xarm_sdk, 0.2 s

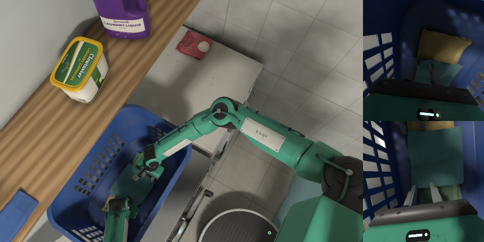R 642 -64 72, 4 30 -95, 100 0 4, 34. L 643 88 72, 4 -10 -99, 100 0 4, 33. Base. Camera 368 60 1403, 20 -31 -93, -87 -50 -2
right.set_servo_cartesian([642.2, -64.3, 71.9, 177.5, -17.7, 90.8])
right.set_gripper_position(266)
left.set_servo_cartesian([642.6, 87.9, 71.9, 177.6, 5.6, 89.7])
left.set_gripper_position(251)
base.move(0.0, 0.0, 0.0)

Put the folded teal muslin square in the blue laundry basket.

right.set_servo_cartesian([642.0, -63.9, 81.5, 176.9, -17.5, 91.1])
left.set_servo_cartesian([643.2, 87.8, 81.7, 177.0, 5.7, 89.7])
base.move(0.0, -0.2, 0.0)
